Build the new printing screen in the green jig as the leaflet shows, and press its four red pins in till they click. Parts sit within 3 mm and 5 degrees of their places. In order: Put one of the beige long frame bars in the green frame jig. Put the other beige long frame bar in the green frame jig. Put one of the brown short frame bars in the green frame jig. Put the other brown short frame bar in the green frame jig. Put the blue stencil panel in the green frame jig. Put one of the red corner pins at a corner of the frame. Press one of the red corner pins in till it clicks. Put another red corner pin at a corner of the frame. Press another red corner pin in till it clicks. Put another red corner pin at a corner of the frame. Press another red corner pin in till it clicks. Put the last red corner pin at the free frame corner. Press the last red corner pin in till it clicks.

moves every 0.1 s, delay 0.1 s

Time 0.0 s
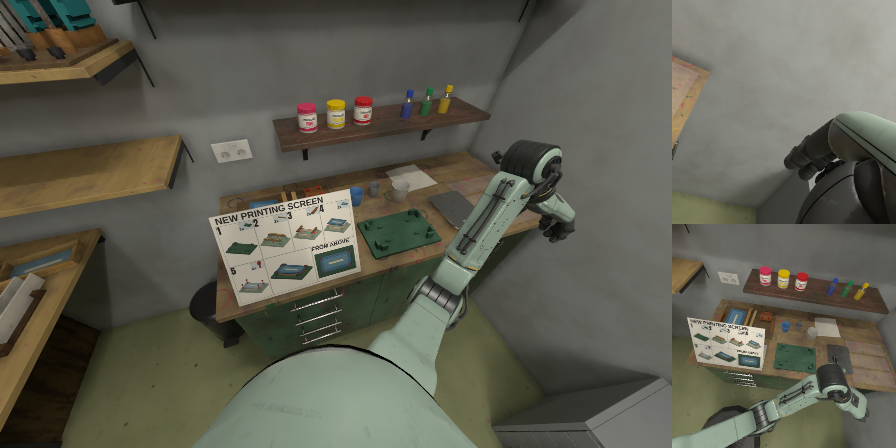C547 R628612355504600507600496499115t519487648i527625649m505626650r484626645e561624307 E498547

hold
R500498500
R500494500e500494500
R500489500e500489500
R500484500e500484500
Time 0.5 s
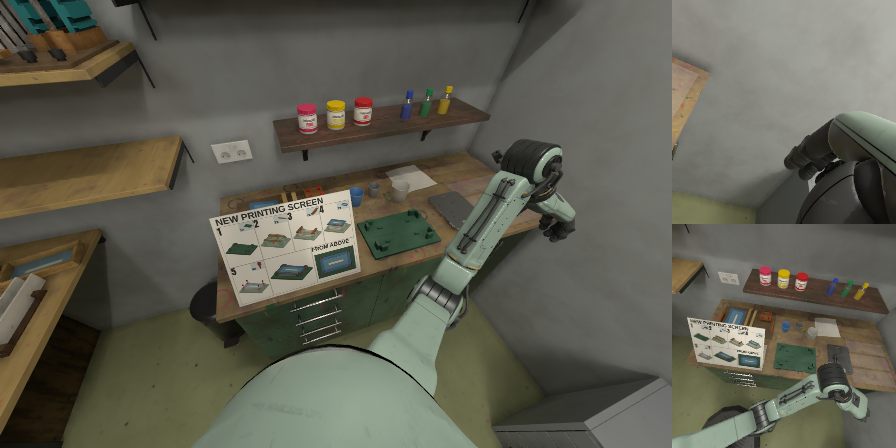C547 R628611355504600507600496499115t519487648i527625649m505626650r484626645e561625307 E498547

R500479499e500480500
R500475499e501476501
R500475500e501476501
R500476500e501477501
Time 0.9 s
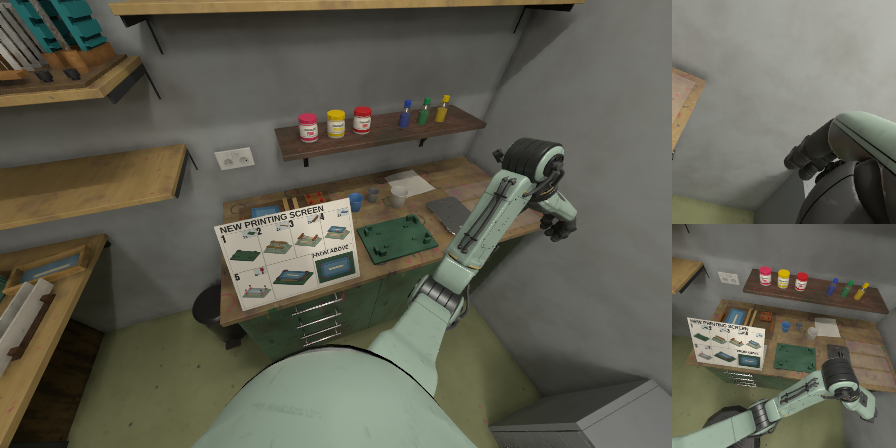C547 R628610355504600507600496499115t519487648i527625649m505626650r484626645e561624307 E498547

R499478500e500479500
R499480500e500480500
R500481500e500481500
R500482500e500482500
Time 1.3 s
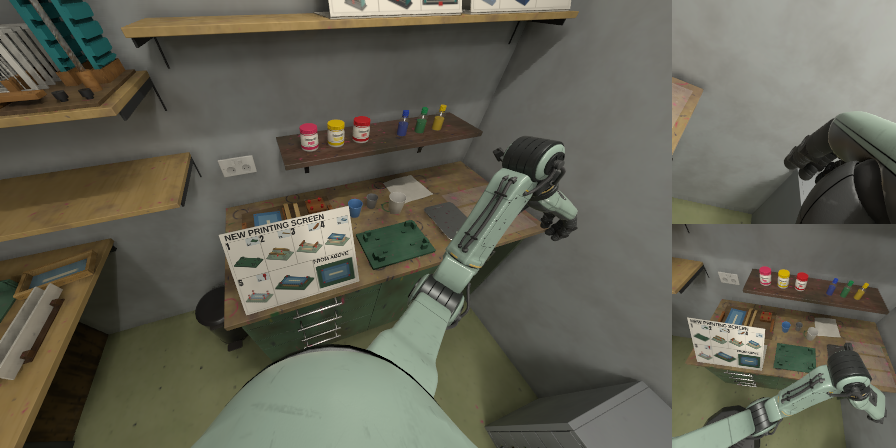C547 R628610355504600507600496499115t519487648i527625649m505626650r484626645e561623307 E498547

R500482500e500482500
R500482500e499482499
R500479500e500479500
R500480500e500480500
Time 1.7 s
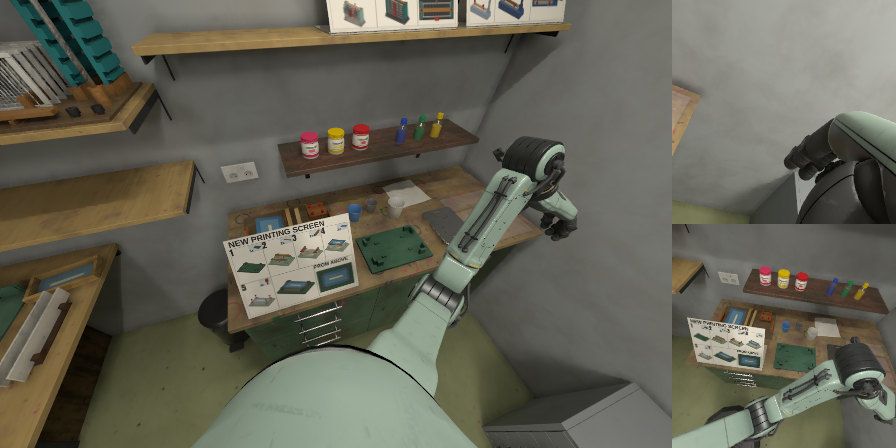C547 R628610355504600507600496499115t519487648i527625649m505626650r484626645e561623307 E498547

R499480500e500481500
R499480500e500481500
R500480500e500481500
R500482500e500482499
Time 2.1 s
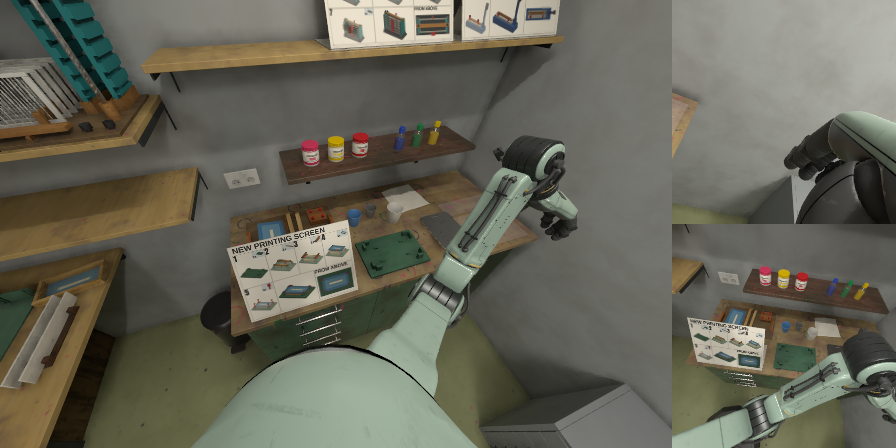C547 R628610355504600507600496499115t519487648i527625649m505626650r484626645e561624307 E498547

R500482500e500482499
R500481500e500481500
R500481500e500481500
R500483500e499482499
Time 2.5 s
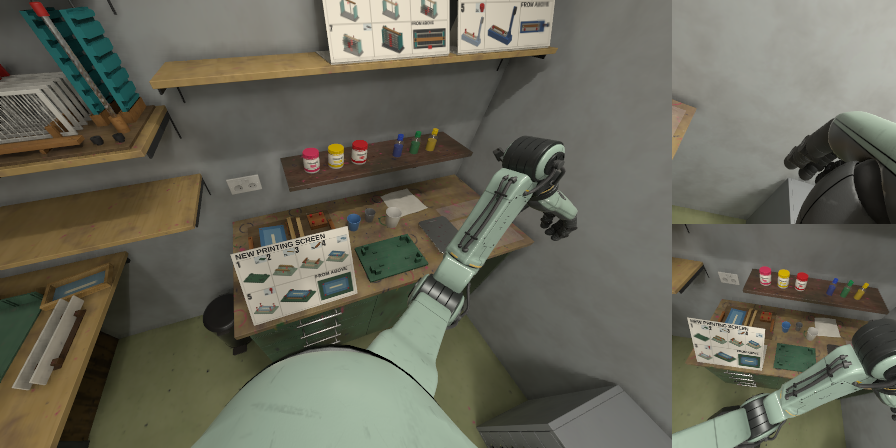C547 R628610355504600507600496499115t519487648i527625649m505626650r484626645e561624307 E498547

R500487499e498485497
R500491499e498490498
hold
hold
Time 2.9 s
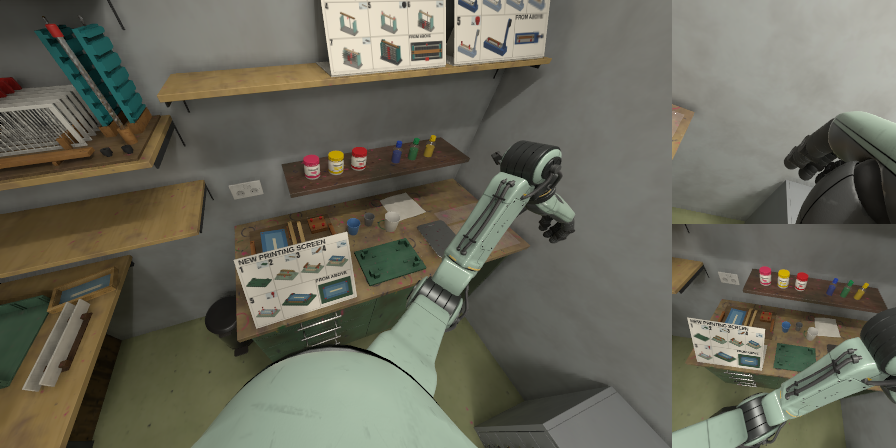C547 R628612355504600507600496499115t519487648i527625649m505626650r484626645e561624307 E498547

hold
hold
R499499500
B501500499
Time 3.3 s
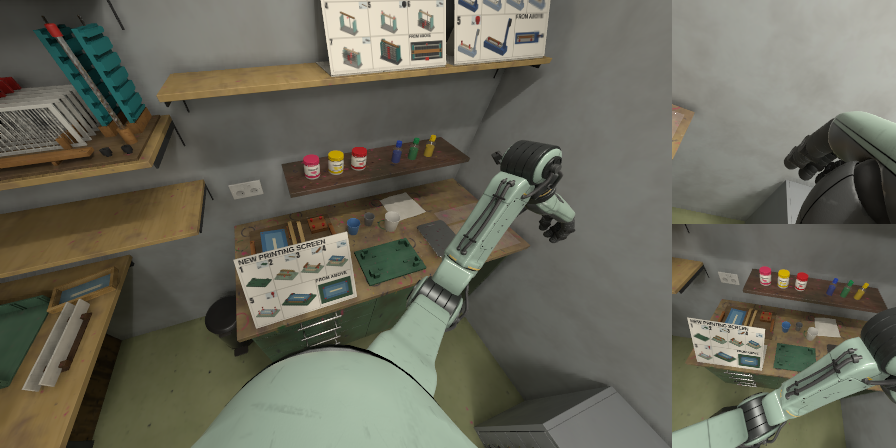C547 R628612355504600507600496499115t519487648i527625649m505626650r484626645e560624307 E498547

B508500495
B519500487
B531499479
R501502505 B541499472
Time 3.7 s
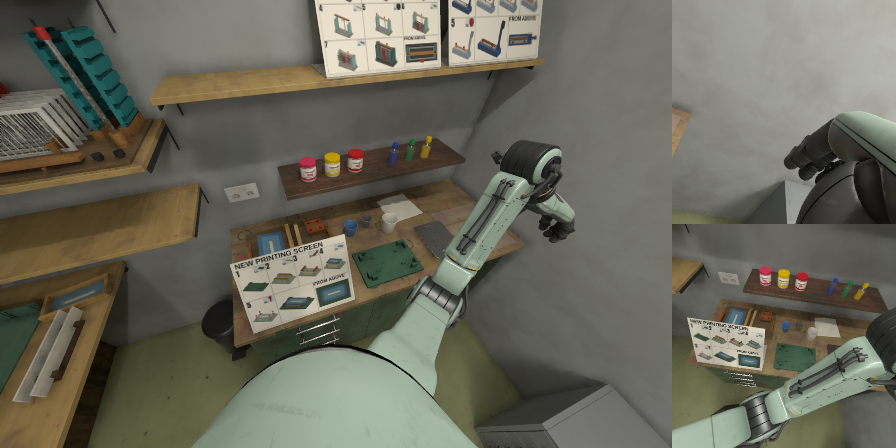C547 R628611355504600508600496499115t519487648i527625649m505626650r484626645e560624307 E498547

B548499469
R501501503 B553498466
B554498463
B552498466
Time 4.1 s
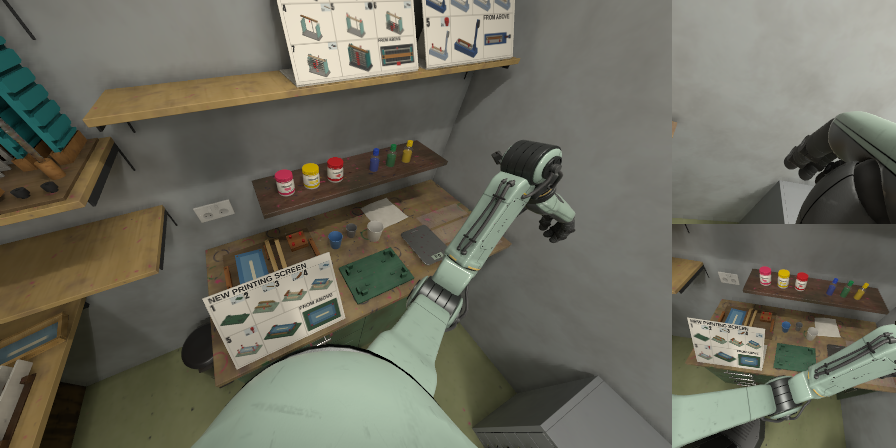C547 R628612354504600507600496499115t519487648i527625649m505626650r484626645e560624304 E498547

B546499470
B538499475
B528499481
R499498497 B516500490
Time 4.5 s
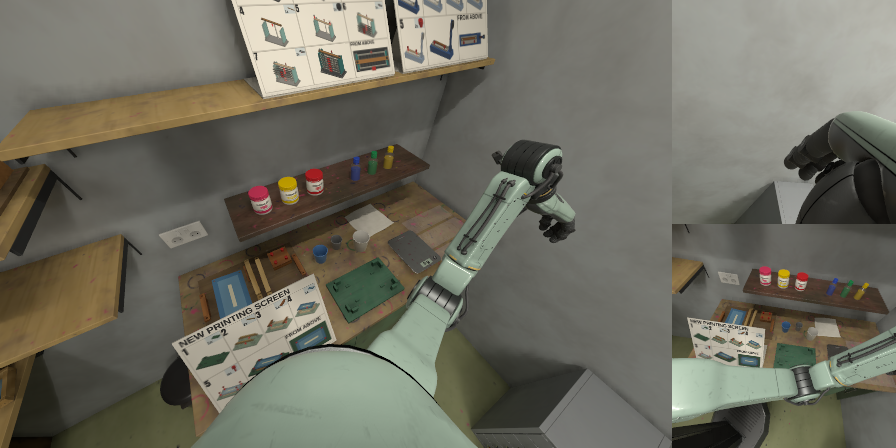C547 R628612354504600507600496499115t519487648i527625649m505626650r484626645e560624304 E498547

R499498496
hold
hold
hold
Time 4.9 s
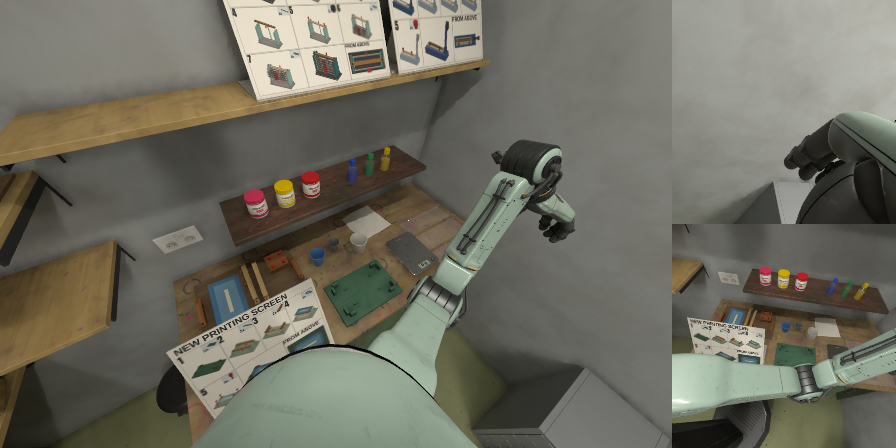C547 R628611355504600507600496499115t519487648i527625649m505626650r484626645e561624307 E498547

hold
hold
Rr500499500
Ri501500500m501500500r500479501
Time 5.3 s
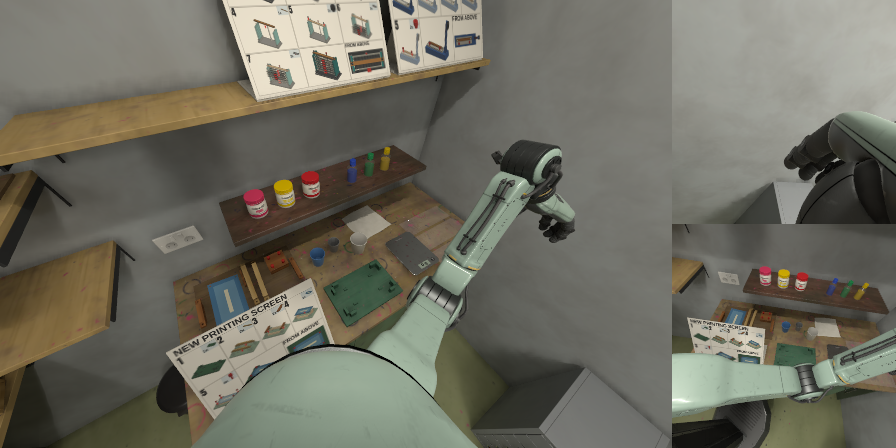C547 R628612354504600507600496499115t519487648i527625649m505626650r484626645e560624306 E498547

Ri503500500m502500500r500444487
Rm503500500r502426453
Rr503447440
Rr503477452
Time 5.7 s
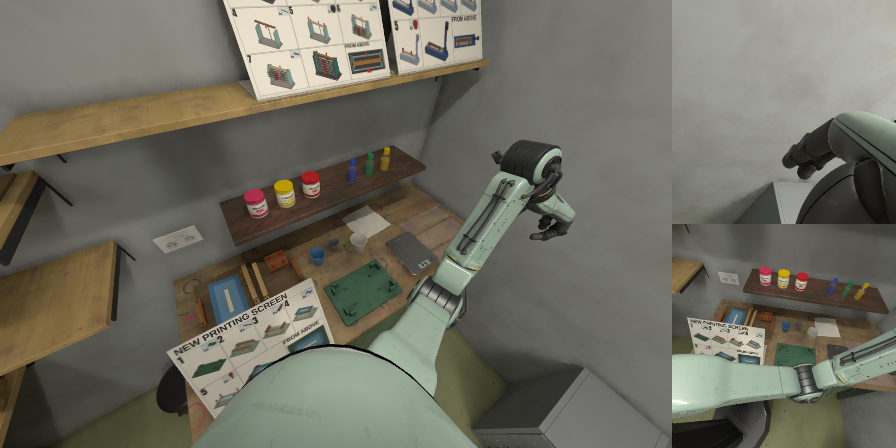C547 R628612355504600507600496499115t519487648i530625649m508626650r485557618e561624307 E498547

hold
Rr500499492
R499500500t500501500i500496501m500499500r500501495
R491506502501499498500t500505501i500493501m500495500
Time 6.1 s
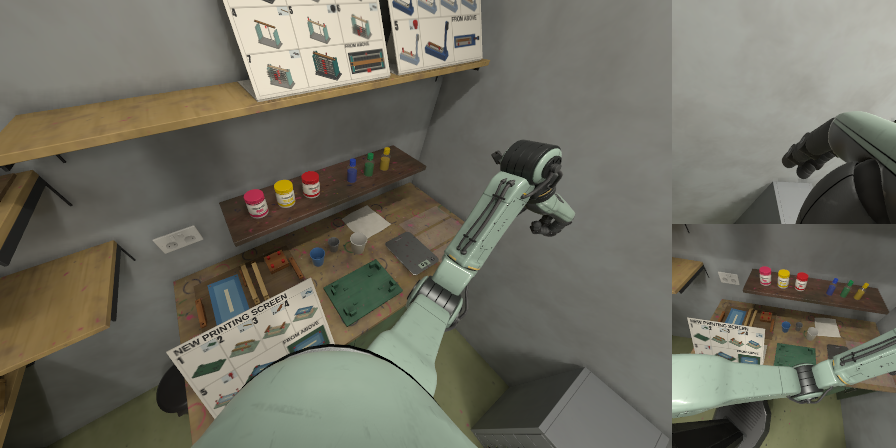C547 R628612355504600507600496499115t519487647i530625649m508626650r487548583e561624307 E498547

R481513505501497496500t500508501i500490501m500492500
R467521508501494495500t500510501i501490500m500489500
R456526510503492494500t500510500i501490499m500489500
R451528509503492495500t500511500i500490500m500489500
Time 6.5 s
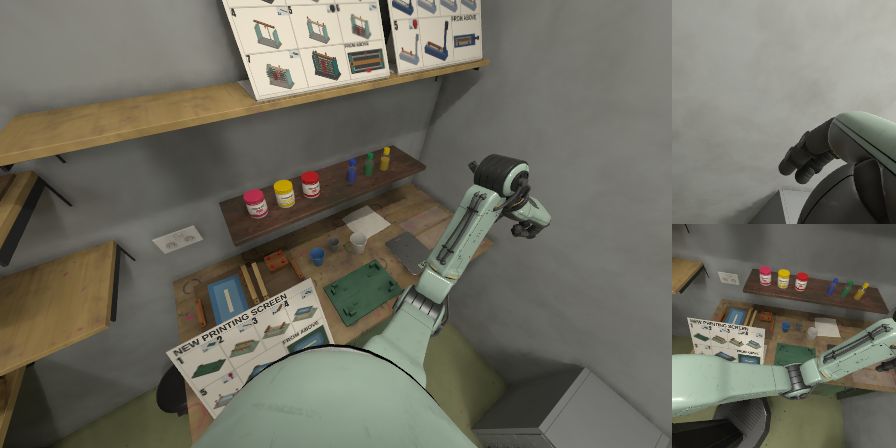C547 R620617356509599509600491503102t520495649i530614650m508618650r487549580e553632305 E498547

R450526508503492496500t500511500i500490500m500489500
R451525507503492496500t500511500i500489500m500489500
R451524507503492497500t500511500i500489500m500489500
R449522506503492498500t500511500i500489500m500489500
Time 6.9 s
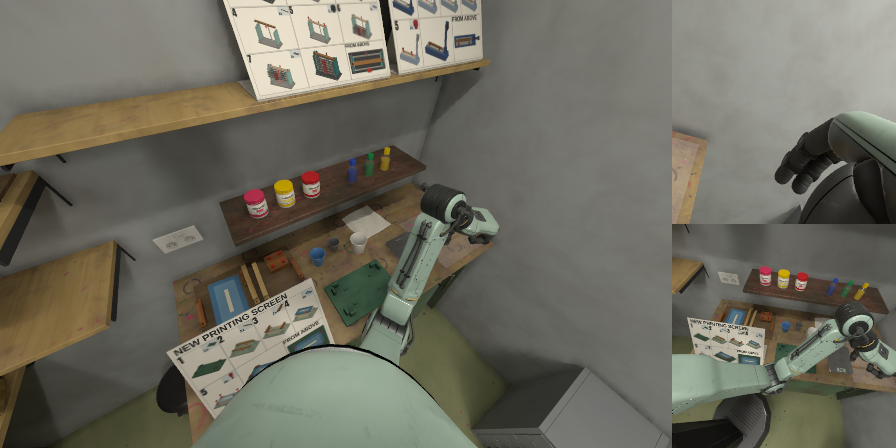C547 R599628360515597516597482515075t520508649i531601650m508604650r487549580e536647297 E498547

R448521505503492498500t500510500i500489500m500489500
R448520504502492498500t500510500i500495500m500490500
R448520503502493498500t500508500i500496500m500495500
R448519503502493499500t500502500i500498500m500496500
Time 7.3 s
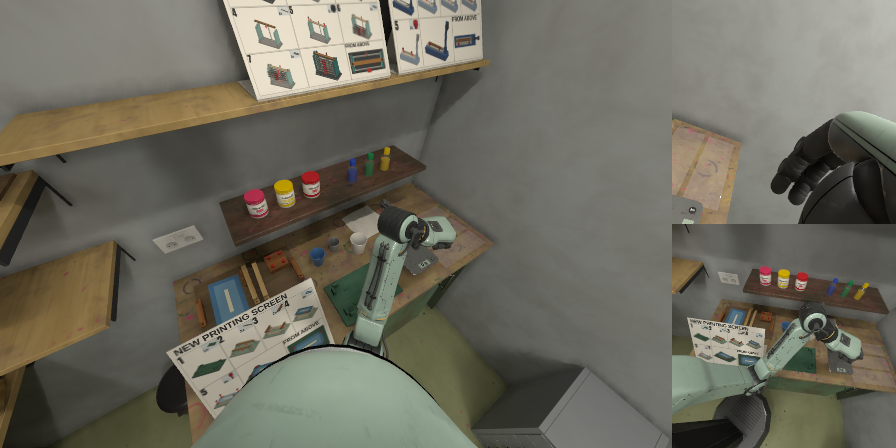C547 R573639362518596523593476527048t520522649i531589650m508589650r487549580e521657286 E498547

R448518503502493499500t500498500i500499500m500499500
R448518502502493500500t500504499i500497499m500496499r500500499
R448518502502493500500t500501500i500499500m500499500
R448517501501494500500t500503500i500499500m500499500
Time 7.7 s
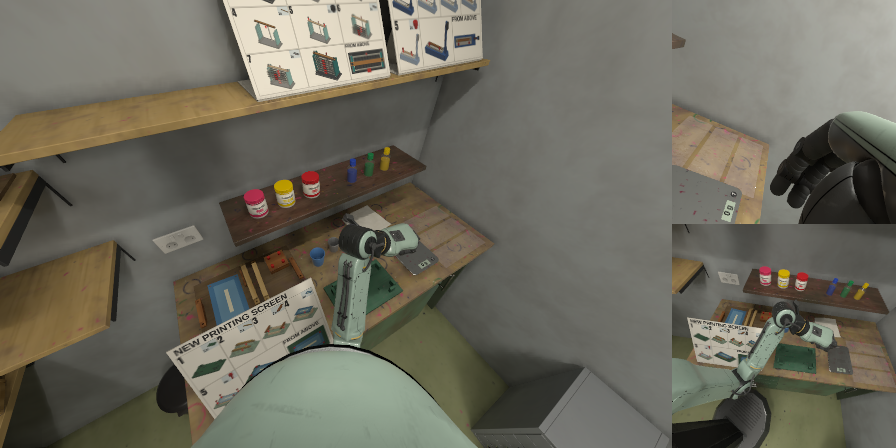C547 R553646363517595527590474534044t520523649i531587650m508587650r487549580e509663274 E498547

R448517501501494500500i500501500m500501500
R447517501501494500500i500501500m500501500r500500501
R447516501500494500500
R447516501500495501500
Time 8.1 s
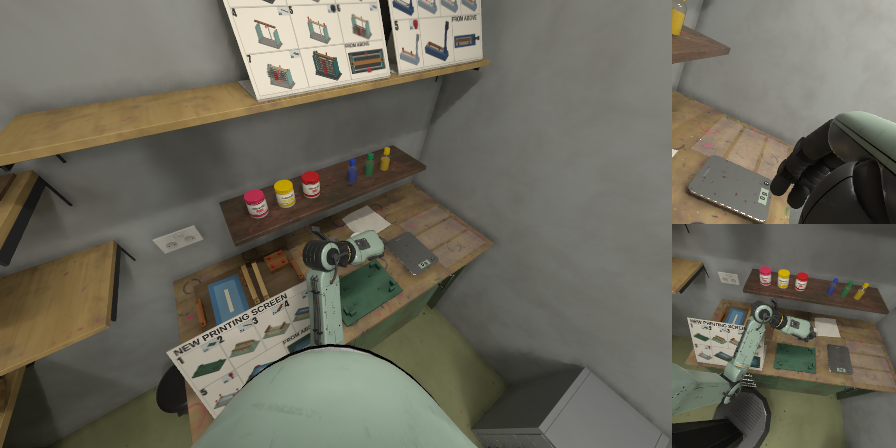C547 R526654363516594531586471542041t520526649i531586650m508586650r487549580e503665264 E498547

R449517501500495501500
R457514501499496501500
R467510501499497501500
R482505501
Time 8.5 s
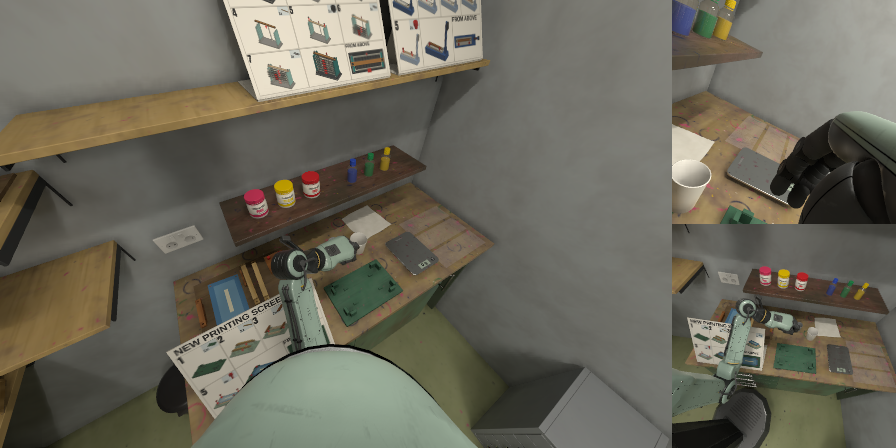C547 R506660363514594532583471548042t520526649i531587650m508587650r487549580e500666261 E498547

R495502501
hold
R501500500
R499500500
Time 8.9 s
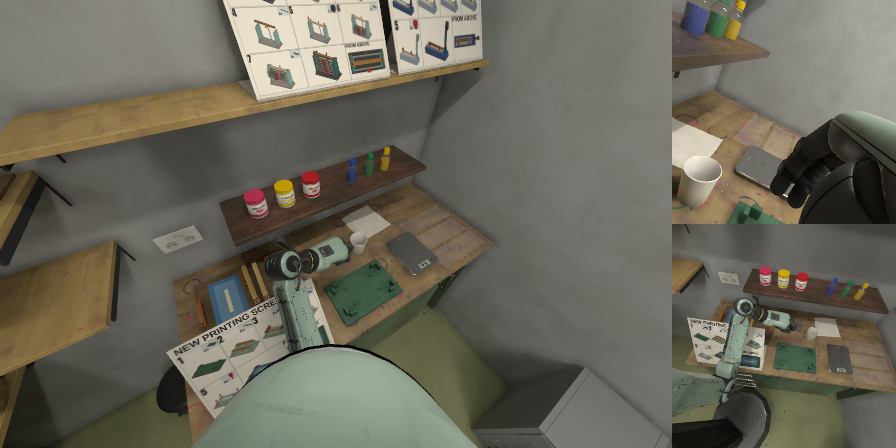C547 R503661363514594532583472549042t520526649i531587650m508587650r487549580e499666261 E498547

R491505501499499501500
R481510503
R469516503499499501500
R459520502499498502500
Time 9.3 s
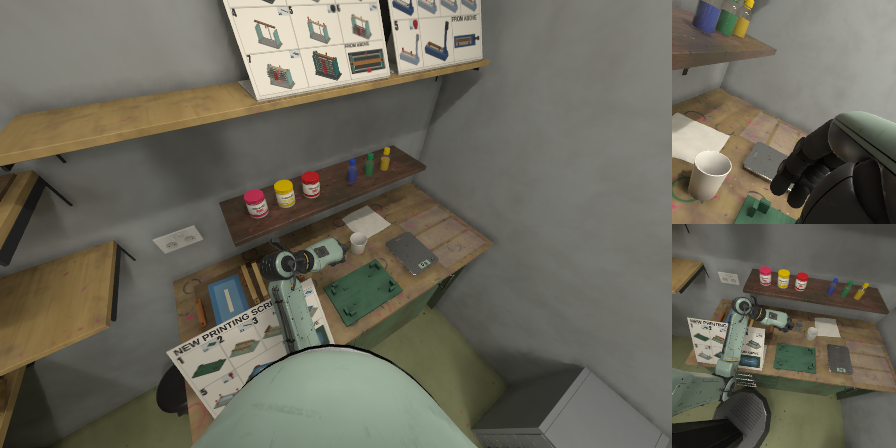C547 R498663364512594531583473549042t520526649i531587650m508587650r487549580e498666261 E498547

R454520501499498503500
R453518501499498504500
R452517500498498504500
R452516499498498504500
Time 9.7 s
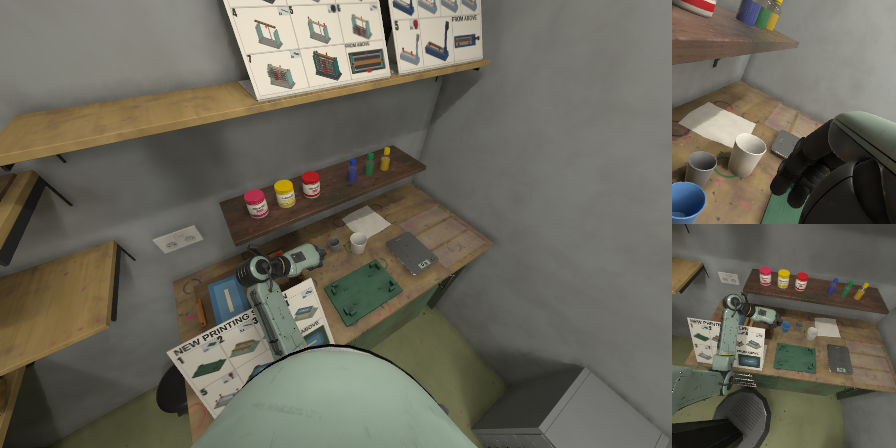C547 R477673364508595530582477552042t520526649i531587650m508587650r487549580e493665263 E498547

R452515500498498504500
R452515500497499504500
R452514500496500504500
R451514500496500504500
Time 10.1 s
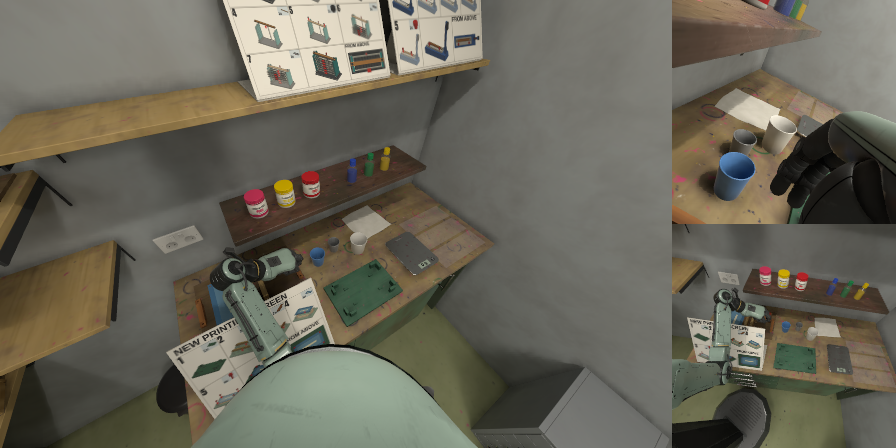C547 R458679363504596527582482554042t520526649i531587650m508587650r487549580e485663267 E498547

R451515501494500504500
R452515502493501503500
R455516504492502502500
R457518505490502502500
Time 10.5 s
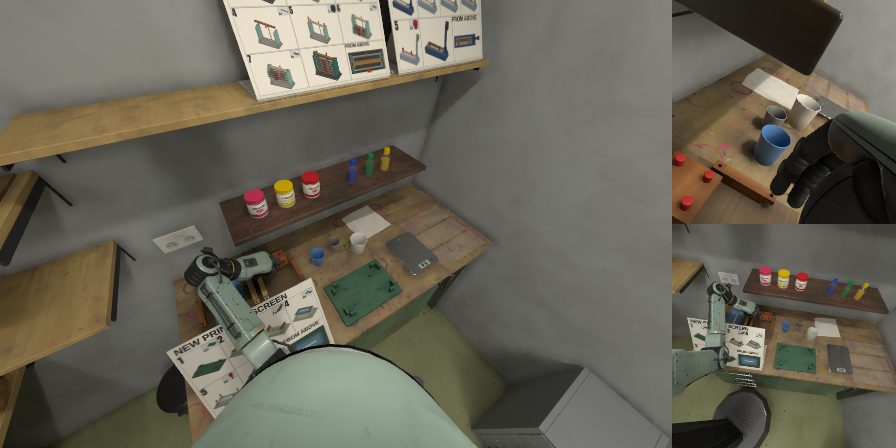C547 R433687363500598518584490553042t520526649i531587650m508587650r487549580e473657275 E498547

R466518507490502501500
R478518508490501499500
R485519509490501499500
R491519509490502499500
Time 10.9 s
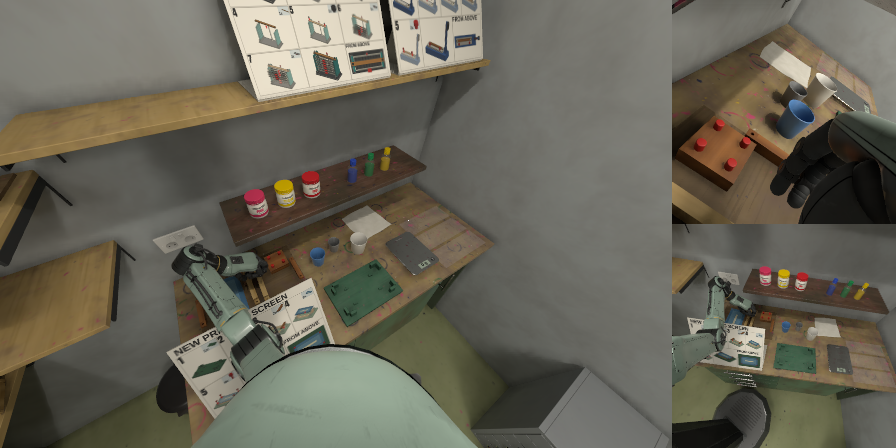C547 R421695365501600505585496552042t520526649i531587650m508587650r487549580e460647285 E498547

R502521510490501498500
R510525511490501498500
R514525509492501499500
R516522507495499500500
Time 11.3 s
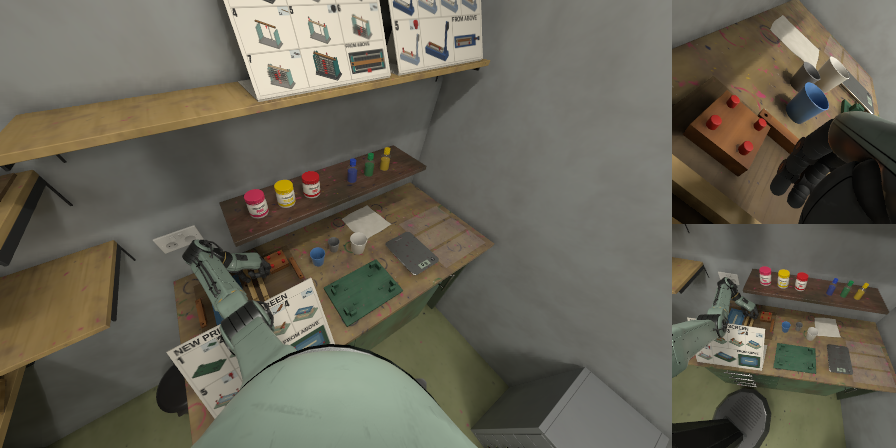C547 R421706369505599487587502550042t520526649i531587650m508587650r487549580e454637295 E498547

R515517504497499500500
R509508501
hold
R500500499500499500500
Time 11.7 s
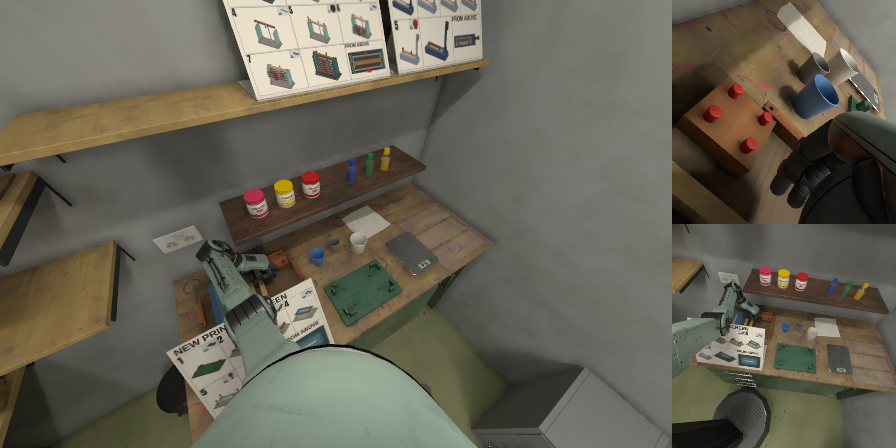C547 R426712370506598483587504550042t520526649i531587650m508587650r487549580e455635299 E498547

hold
hold
R499505503502500497500
R499510504504499494500
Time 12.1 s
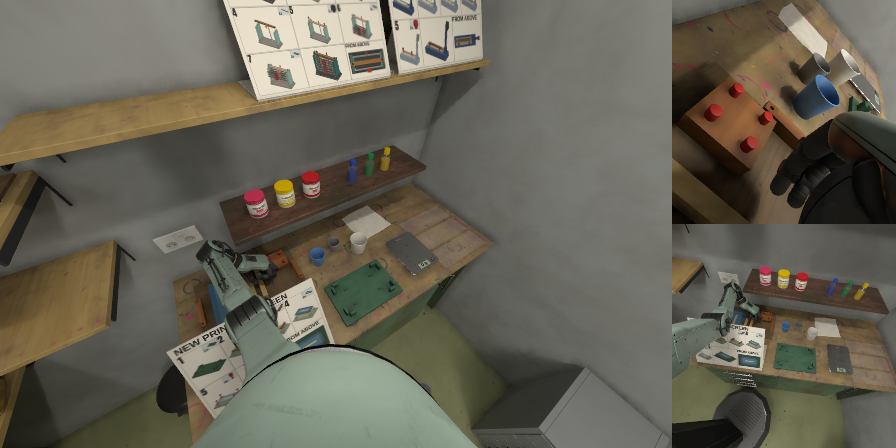C547 R426712370506598483586503551042t520526649i531587650m508587650r487549580e455636298 E498547

R499510503503499495500
R499509501
R500506501
R503503501
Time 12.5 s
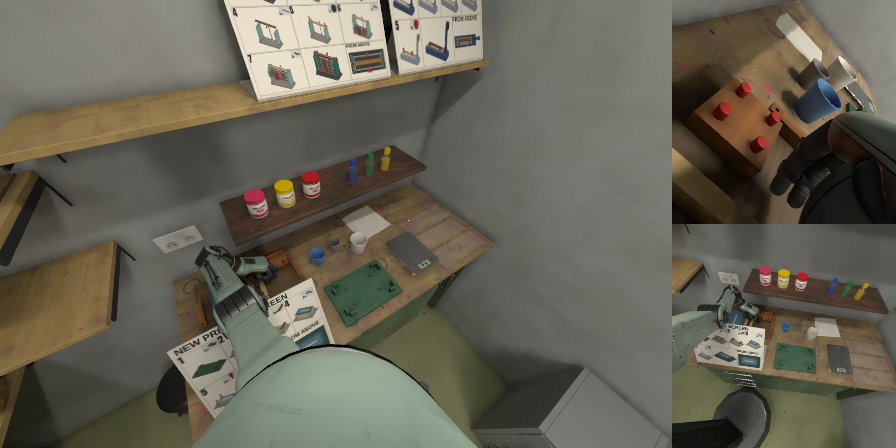C547 R426717371512598487586496551042t520526649i531587650m508587650r487549580e451629301 E498547

R505501503
R507502504
R509502504
R509502504
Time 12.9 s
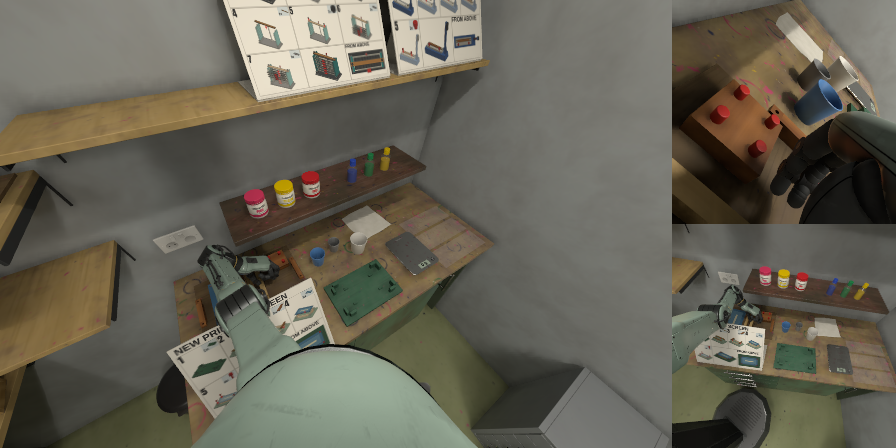C547 R428717373511598487586497552044t518523649i531587650m508587650r487549580e451629302 E498547

R507500503
R503498500t502504500
R493493494499500501500t501504500
R484489489499500502500t501503500
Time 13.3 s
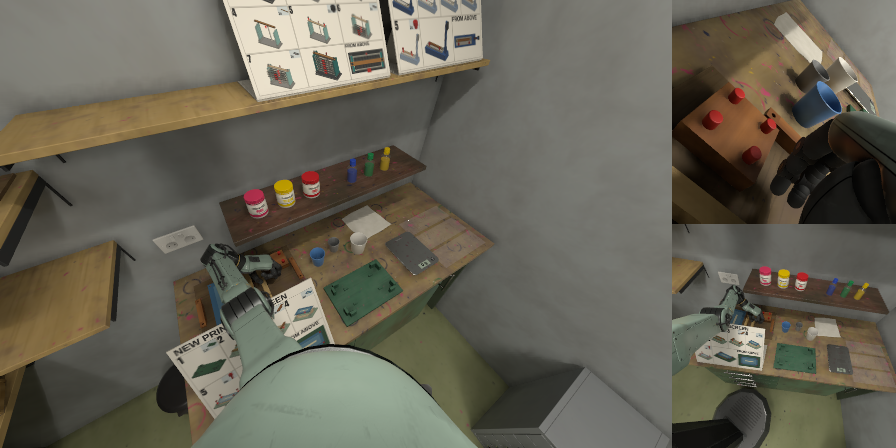C547 R430716373512598487586497551043t519525649i531587650m508587650r487549580e453632301 E498547

R487492492t500500499
R496498497t500499500
hold
hold
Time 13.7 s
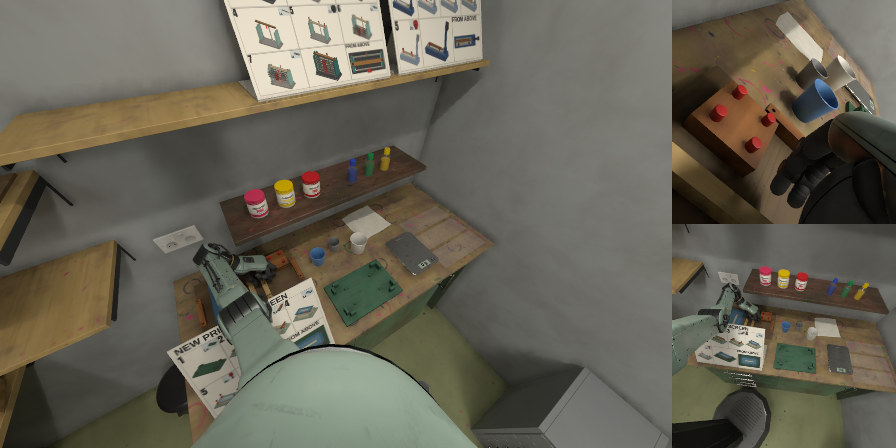C547 R425713371510598486586499551041t520526648i531587650m508587650r487549580e453633299 E498547

R501502498498499502500t500501500i500499500m500499500
R501504496497497504500t500503500
R501504497498498503500t500511498i499495499m500495499r500500497
R500504500t500502500i500498500m500498500r500499500
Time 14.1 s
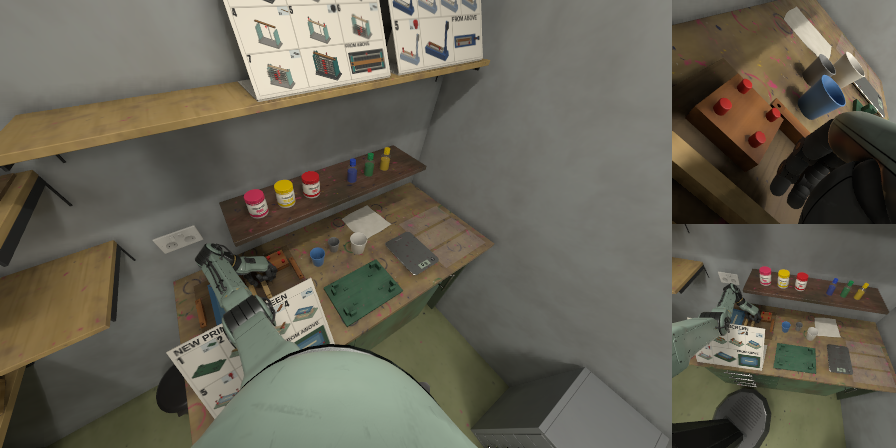C547 R425714369507598483584503554039t520528649i531586650m508586650r487549580e455635298 E498547

R500509500t500506499i500497500m500497500r500500499
R500514500t500496501i501500501m500500501r500500501
R500513500
R499509500m500501500
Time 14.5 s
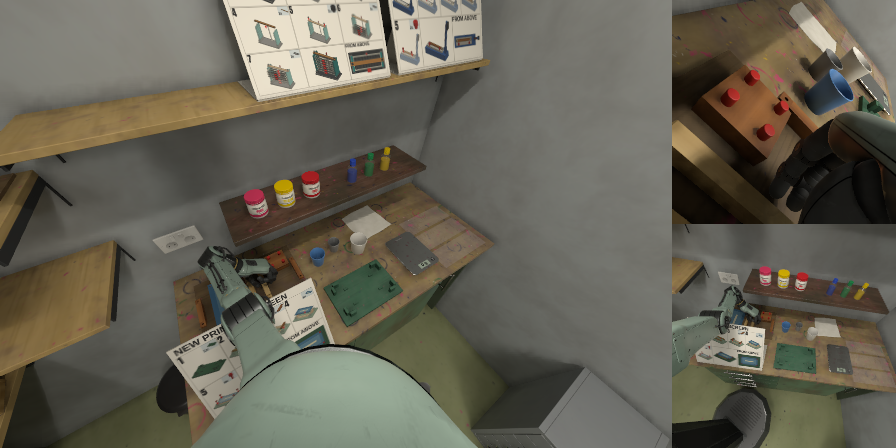C547 R425719369507598483584504553032t520532648i531583650m508583650r487549579e454634299 E498547

hold
hold
hold
hold
Rt500504500i500495500m500497500
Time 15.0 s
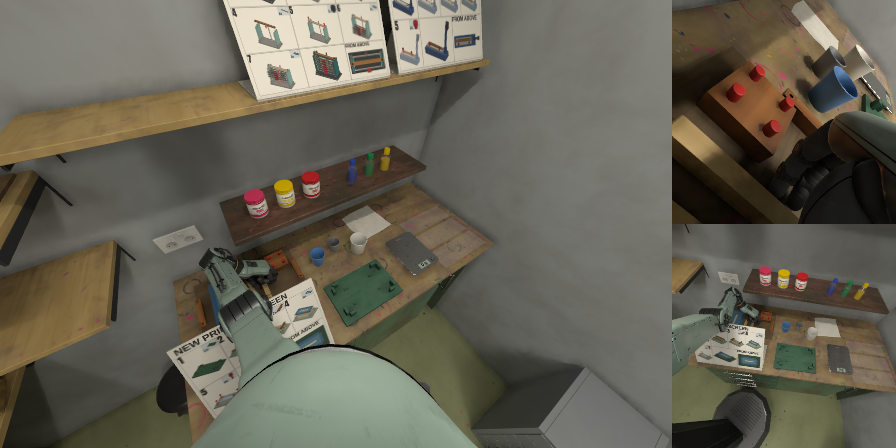C547 R425721369507598483584504553035t520529649i531583650m508584650r487549579e453632300 E498547

Rt500507500i500492500m500493500
Rt500510500i500489500m500490500
R501500500t500507500i499493500m500490500
Ri499494500m500495500
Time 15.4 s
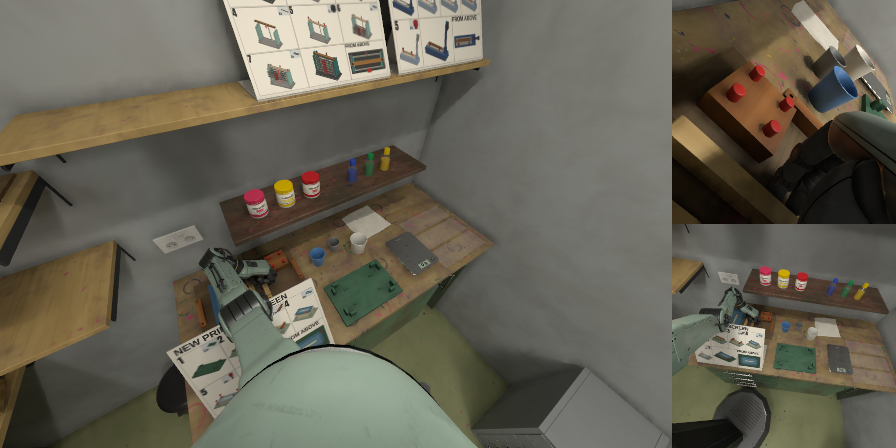C547 R425721369507598483584504553019t520537649i531575651m508576650r487549579e453632300 E498547

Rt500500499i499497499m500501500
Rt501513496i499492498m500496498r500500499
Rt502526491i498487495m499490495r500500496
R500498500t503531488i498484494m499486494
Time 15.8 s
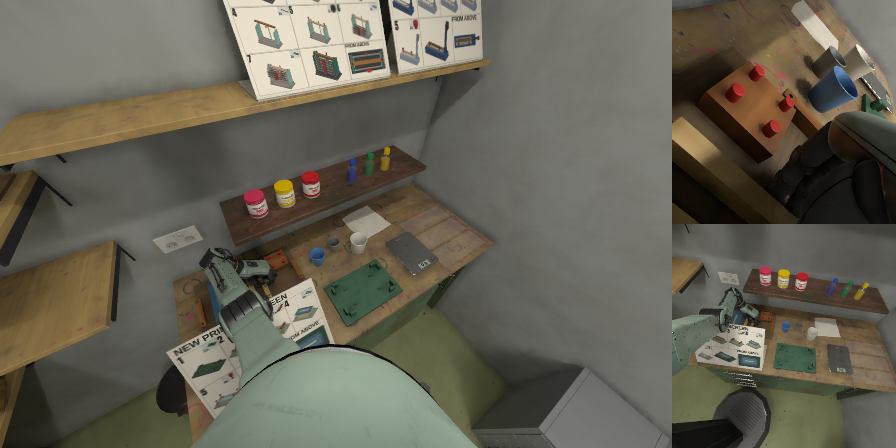C547 R425721369507598483584504553017t520537648i531573650m508574650r487549579e453632300 E498547

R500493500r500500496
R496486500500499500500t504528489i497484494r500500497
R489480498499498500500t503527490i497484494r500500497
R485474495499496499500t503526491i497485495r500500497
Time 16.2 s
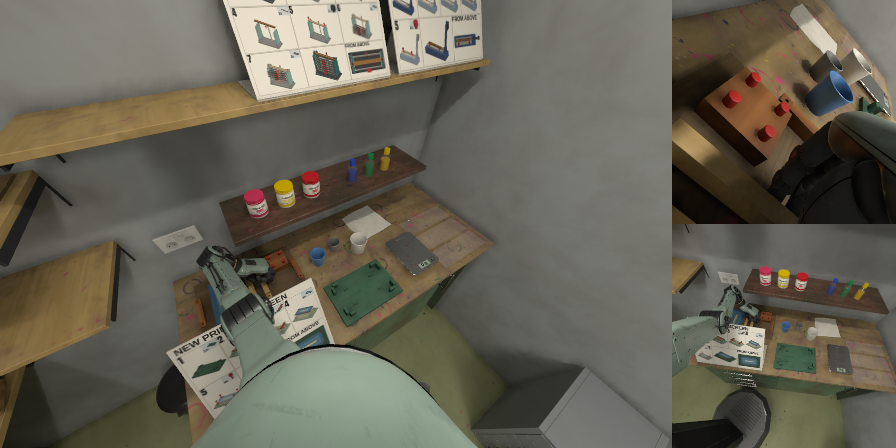C547 R424716369507598483584504554014t519540648i531572650m508573649r487549574e454634299 E498547

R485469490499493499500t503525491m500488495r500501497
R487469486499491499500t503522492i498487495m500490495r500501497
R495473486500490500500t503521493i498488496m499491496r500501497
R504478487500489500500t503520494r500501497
